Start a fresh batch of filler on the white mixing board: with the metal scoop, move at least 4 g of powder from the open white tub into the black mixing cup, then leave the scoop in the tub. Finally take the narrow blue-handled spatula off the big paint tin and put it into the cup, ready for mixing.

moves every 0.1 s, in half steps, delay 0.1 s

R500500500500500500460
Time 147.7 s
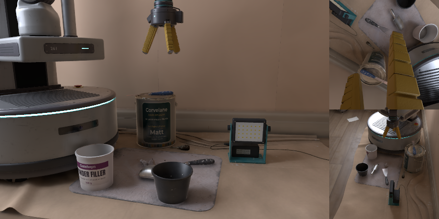C512 R499498487500600500432500427101e456387489

R502506496500504500460
R502514490500508497460
R504530477500516494500
R507548466500526492460
R511566457500538489460
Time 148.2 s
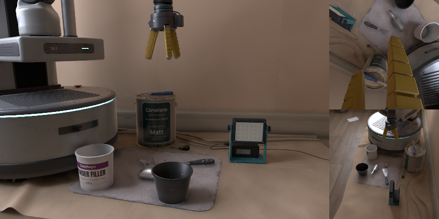C512 R500503483502600500425502433086e457389487

R513580447500546486460
R515588440501550483467
R516592438502552482500
R516594435502552482500
R516594435503550480500
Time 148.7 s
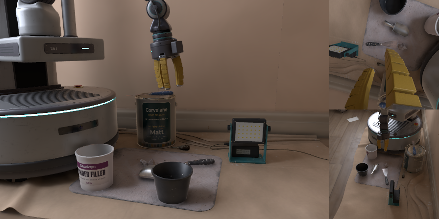C512 R504527468515599497405514473043e466404477

R516594435503550480500
R516592435503548480500
R515592440503546480500
R512592448505542482500
R509592456503536483500
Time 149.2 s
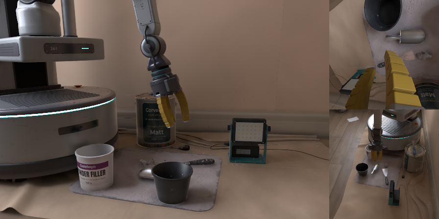C512 R509553452529595490407530519041e471429466

R507590466505530485500
R506580478502522487500
R503566486502516490500
R502546490502512493500
R500530494502506496500
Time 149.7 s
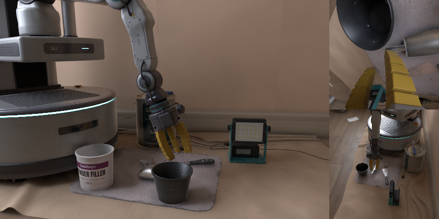C512 R510575445536592485418539541041e470454461

R500516497500504497500
hold
hold
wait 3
R501504499500498500500
R503510497
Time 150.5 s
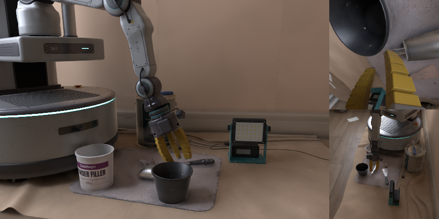C512 R510578444538591485419540543041e469459461

R503520497500498500500
R502526496499496501500
R503532494497496500500
R504536493497496500500
R503534494
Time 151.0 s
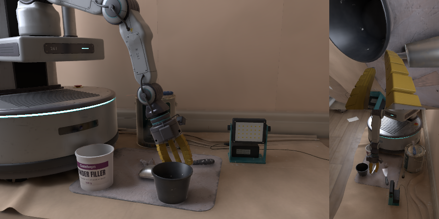C512 R511584443538591485418541540041e467466461

R503528494497498500500
R502520496
R500512497500498500500
R501506499
hold
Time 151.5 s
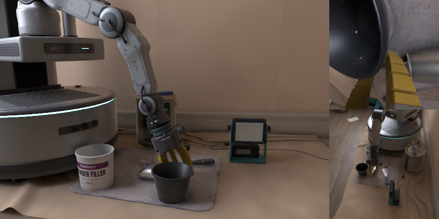C512 R512591442537591484417541538041e464475462

hold
hold
R500498500500500500482
hold
hold
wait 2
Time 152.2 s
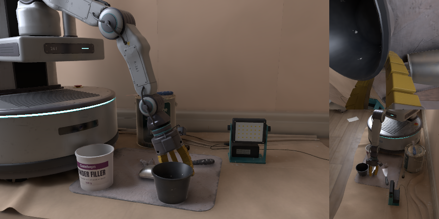C512 R512592442537591484417540537038e464475462

hold
hold
hold
R499496501501500501500
R497490500501500504500
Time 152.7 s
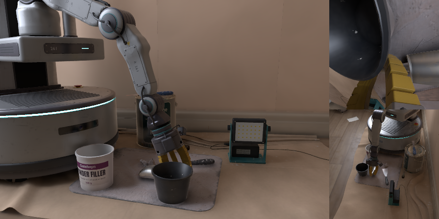C512 R512592442537592484416540538026e464475462

R496478501504498510500
R493468501507498516500
R487460504508496523500
R481454506509496527500
R476450509512496530500
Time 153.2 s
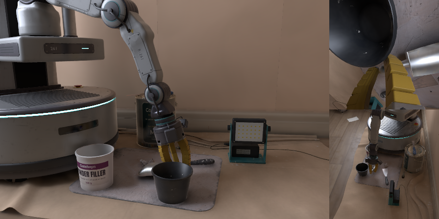C512 R510584443524597490411526537026e466467461

R469450510513496532500
R463454513512496530500
R457458516513496529500
R453462517513498529500
R453466517510498526500
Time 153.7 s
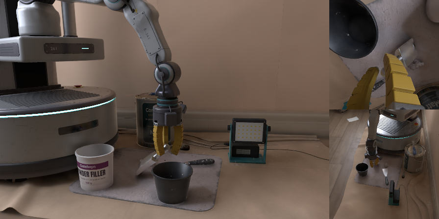C512 R500571446496600502406495535026e469455460

R456474517509498522500
R460482516509498519500
R470488512507498513500
R480492508504498507500
hold
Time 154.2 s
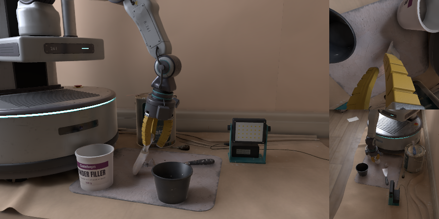C512 R489566450479597509408477532026e469450459

R497498500
hold
hold
R499498501501500504503
R494498503504500507500
R490496504504500510500
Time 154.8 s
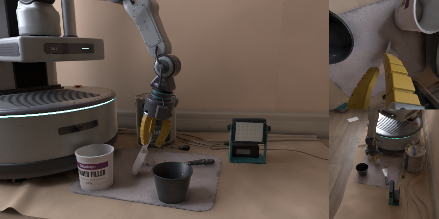C512 R488565451477597510409475532026e469450459

R486494505507502513500
R489496502505502511500
R491498503504500507500
R496498501503500506500
R499500501501500501500
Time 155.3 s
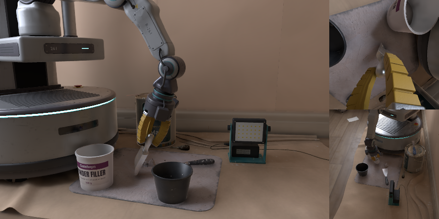C512 R485565452468594514412465531030e469454459

R500500500
hold
hold
hold
R500498500500500500470
hold
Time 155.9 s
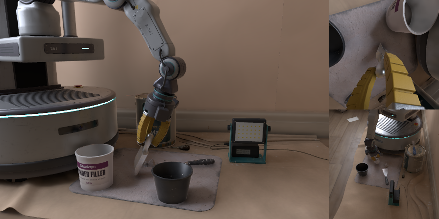C512 R485565452467593514412464531030e469454459

hold
R500500500
hold
hold
hold
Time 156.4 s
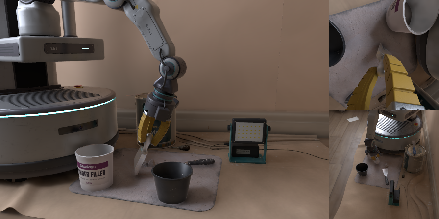C512 R485564452467593514412464531023e469454459

hold
hold
hold
R499500501
R499490501e500490500
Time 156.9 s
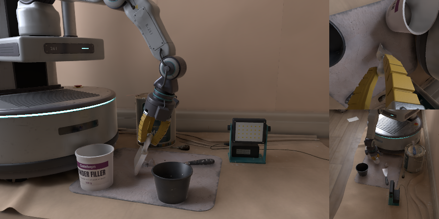C512 R485564452467593514412464531022e469454459

R499478499e499478499
R500464497e499466499
R500454500e500454500
R500444500e503444500
R500448500e503448500
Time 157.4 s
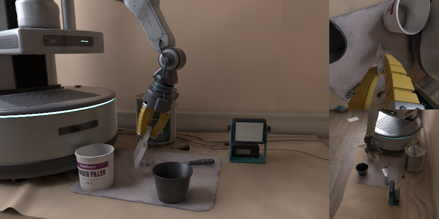C512 R485557452467593514412464531021e469447459

R500462500e500464500
R500468500e499472501
R500460500e500462500
R499460501e500460500
R499460501e500462500
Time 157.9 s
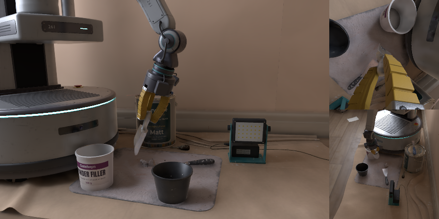C512 R485545452467593514412464531021e469435459

R500458500e500458500
R500462500e500466500
R500462500e500466500
R500458500e500460500
R499458499e500458500
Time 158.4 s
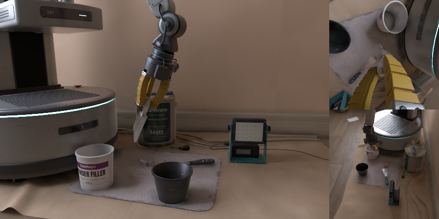C512 R485534452467593514412464531021e469424459

R499460499e500462500
R500464500e500466500
R500472500e499474501
R499482501e499486501
hold
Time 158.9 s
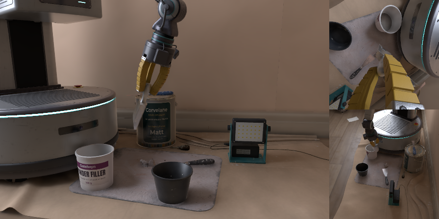C512 R485524452467593514412464531021e469414459

hold
hold
hold
hold
R493500498503490497500
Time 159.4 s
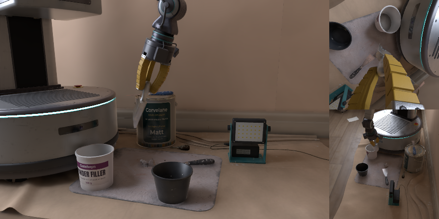C512 R485523452467593514412464531021e469413459

R486500497507480493500
R475500493513464491500
R465502489517448486500
R457504489519434482500
R452502490520426481500
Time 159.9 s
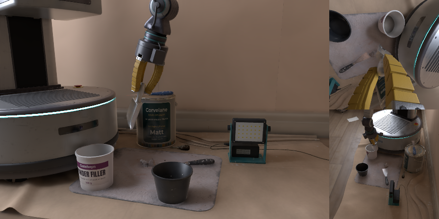C512 R480524450470594514405469503021e468409456

R449504490520424481500
R449504487519424482500
R451504488516424482500
R451504488515424481500
R449506490513424482500
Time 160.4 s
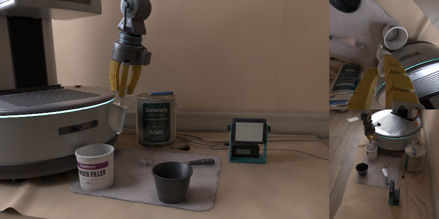C512 R466526447479597513425492434021e464403448

R449508490512422483500
R449510490511422482500
R449514490509422483500
R454516491506428486500
R459516492505438487500
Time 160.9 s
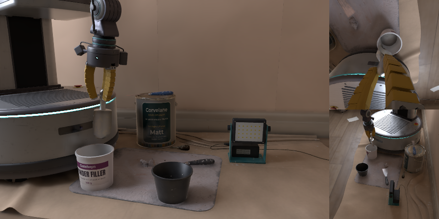C512 R451529443487599511489509401021e457402438

R472512493503454492500
R483506497502472496500
R493502501500486497500
hold
hold
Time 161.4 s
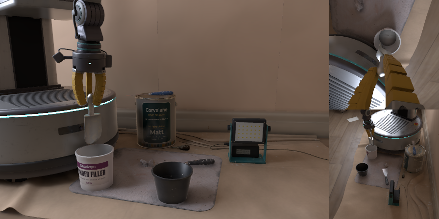C512 R444532441491599509527511404021e453405433

hold
R497508500
R496520501501500501500
R496536504
R494548505501502501500
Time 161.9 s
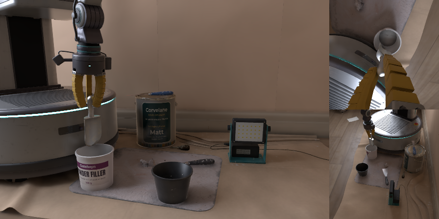C512 R444534442490599509527511405021e452407434

R493556507503502503500
R494558505
R496556504
R497552500501500501500
R499544499
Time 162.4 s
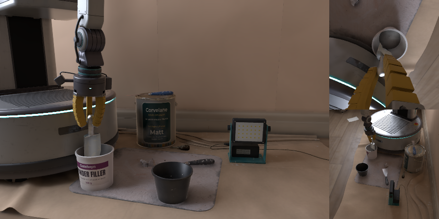C512 R443549443489599511526513404021e451423435

R500538500
R500530500
R501522499
R507514493499500499500
R512508489496498496500
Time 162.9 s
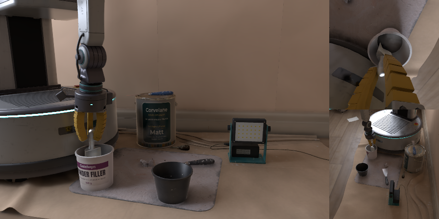C512 R443559443488599512526514405021e448433438

R515504486495498494500
R516500485495500494500
R516498485495500494500
R519498485492500491500
R522498485488500487500
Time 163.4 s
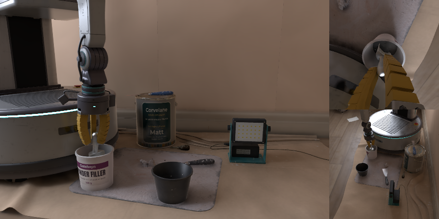C512 R446561440492599507527509404021e448434438

R520498487484498482500
R520498489481496480500
R519498491481498480500
R513500493485498484500
R509500497492498491500
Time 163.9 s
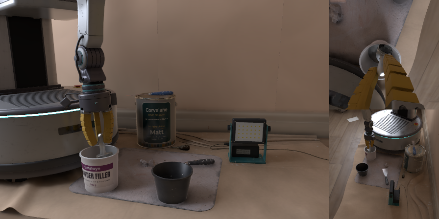C512 R452560436509599492529490405021e449433439

R504500499496500496500
hold
hold
hold
R500498500
